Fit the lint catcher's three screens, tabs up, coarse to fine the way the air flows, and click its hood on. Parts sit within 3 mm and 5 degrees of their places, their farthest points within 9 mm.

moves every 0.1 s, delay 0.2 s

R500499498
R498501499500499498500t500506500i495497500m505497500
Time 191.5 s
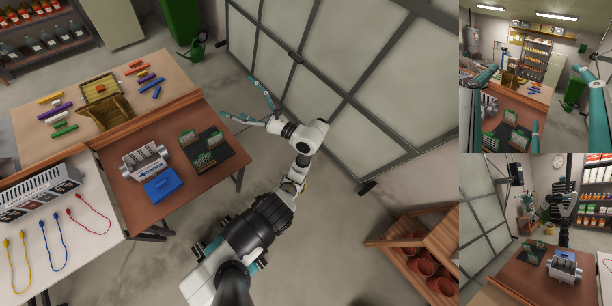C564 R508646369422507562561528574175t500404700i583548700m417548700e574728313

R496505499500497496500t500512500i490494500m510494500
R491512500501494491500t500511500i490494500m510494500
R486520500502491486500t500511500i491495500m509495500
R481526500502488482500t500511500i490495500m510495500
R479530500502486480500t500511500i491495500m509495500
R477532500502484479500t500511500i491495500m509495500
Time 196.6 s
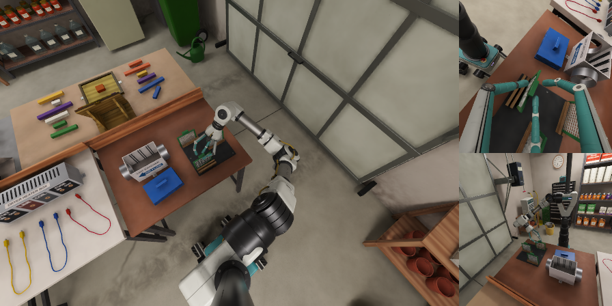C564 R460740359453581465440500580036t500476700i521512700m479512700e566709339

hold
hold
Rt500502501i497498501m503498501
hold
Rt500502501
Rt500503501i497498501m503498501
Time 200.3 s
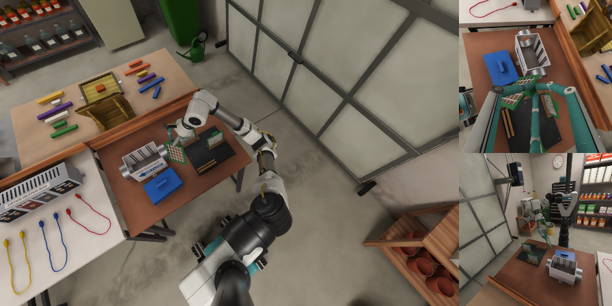C564 R426705363446583513527503596007t500490701i506503699m488506702e535700353

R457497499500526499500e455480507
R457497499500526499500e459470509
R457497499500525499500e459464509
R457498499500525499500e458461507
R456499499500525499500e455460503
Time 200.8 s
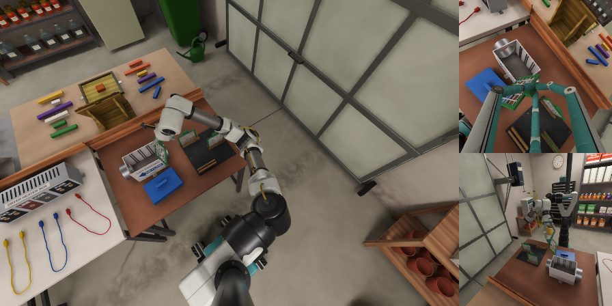C564 R408704364456585531561502579007t500490701i506503699m488506702e516691355

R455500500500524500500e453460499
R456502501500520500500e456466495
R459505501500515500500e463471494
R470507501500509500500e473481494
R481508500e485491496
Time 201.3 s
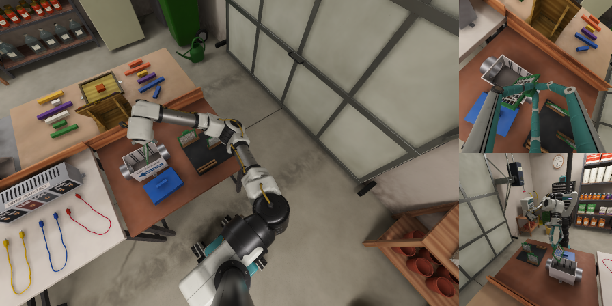C564 R392706366468585541581502559007t500490701i506503699m488506702e498676355

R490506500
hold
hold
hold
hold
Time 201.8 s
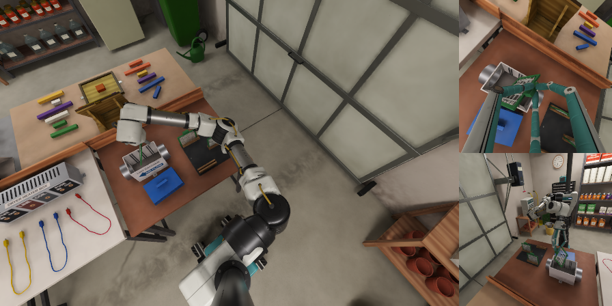C564 R389708366469585542582502557007t500490701i506503699m488506702e494674354

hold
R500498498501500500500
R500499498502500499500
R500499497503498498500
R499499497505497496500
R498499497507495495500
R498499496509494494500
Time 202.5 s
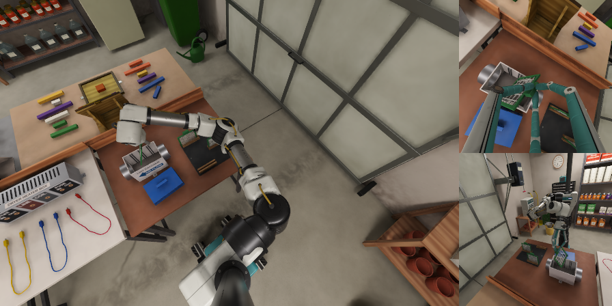C564 R389708366470584544581499558007t500490701i506503699m488506702e494673354

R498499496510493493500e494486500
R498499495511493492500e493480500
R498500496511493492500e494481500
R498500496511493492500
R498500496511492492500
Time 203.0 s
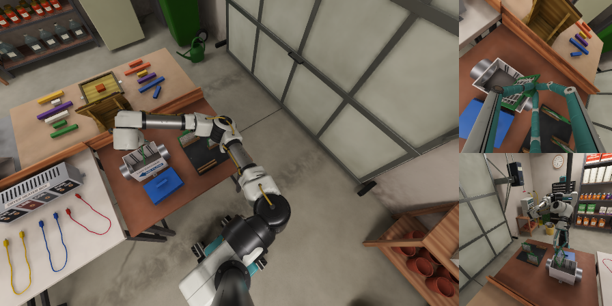C564 R388708366473581553575483564007t500490701i506503699m488506702e491667354

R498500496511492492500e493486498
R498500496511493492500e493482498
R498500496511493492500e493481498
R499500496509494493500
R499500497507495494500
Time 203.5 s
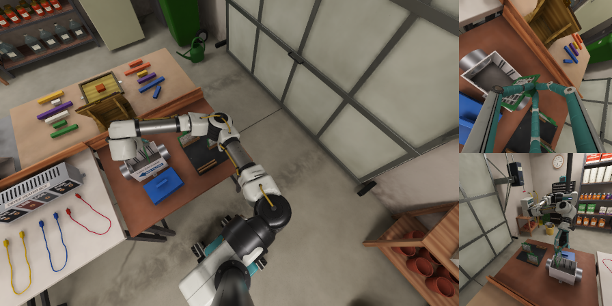C564 R388708366476575561566467567007t500490701i506503699m488506702e488661353

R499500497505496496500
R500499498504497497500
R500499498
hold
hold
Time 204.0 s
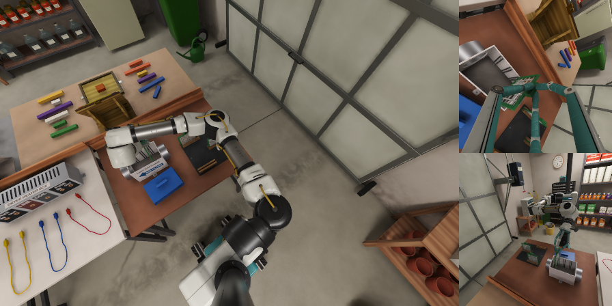C564 R388708366477571566559457568007t500490701i506503699m488506702e487659352

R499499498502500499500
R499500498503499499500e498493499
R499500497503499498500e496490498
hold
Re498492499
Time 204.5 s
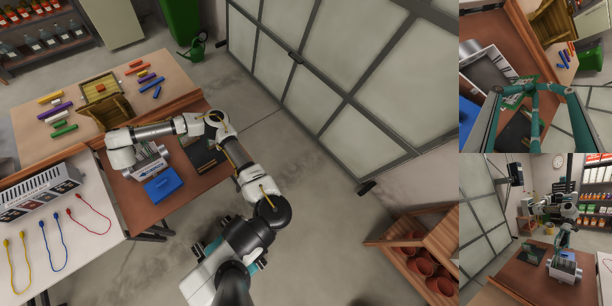C564 R387708366477570568558454567007t500490701i506503699m488506702e486657352

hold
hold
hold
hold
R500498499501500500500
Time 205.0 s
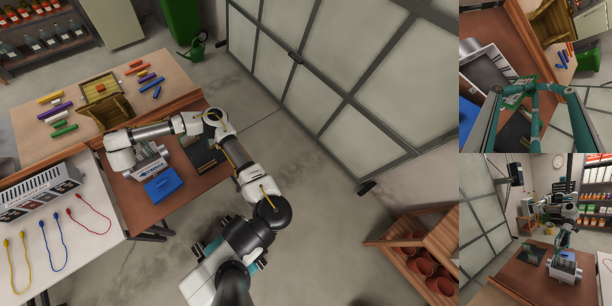C564 R387708365478570568558453567007t500490701i506503699m488506702e485655352

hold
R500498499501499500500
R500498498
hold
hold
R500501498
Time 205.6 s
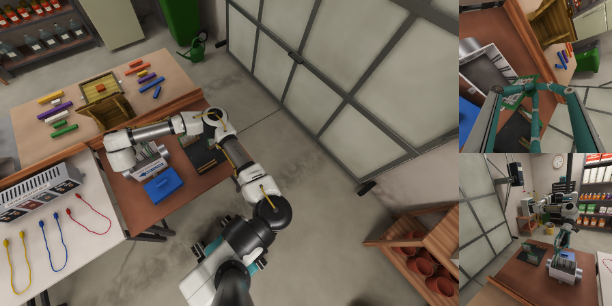C564 R387708365477569569557452567007t500490701i506503699m488506702e485655352

R500504498
R499506499500501499500
R499507500
R499507500
R500508499501500500500
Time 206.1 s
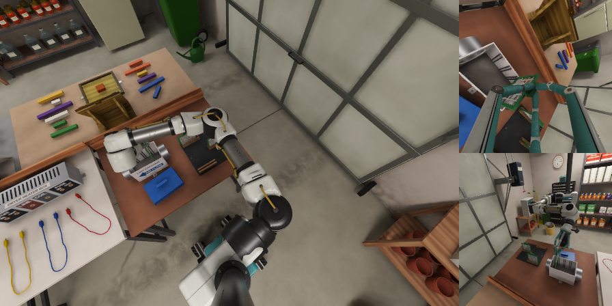C564 R387710366478569569557452567007t500490701i506503699m488506702e485655352

R501510497502500501500
R502511495503500502500
R502509494
Rt500506498i500500501
R501501497501500501500t500508497
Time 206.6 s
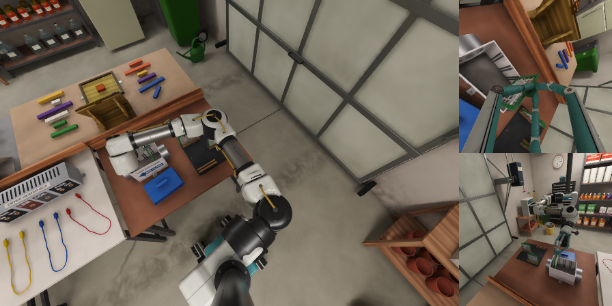C564 R388714365477567570558451566007t500490701i506503699m488506702e485658351

hold
Ri500499499m504495498
Ri500498498
R500500498i500497498
R501509496502500501500
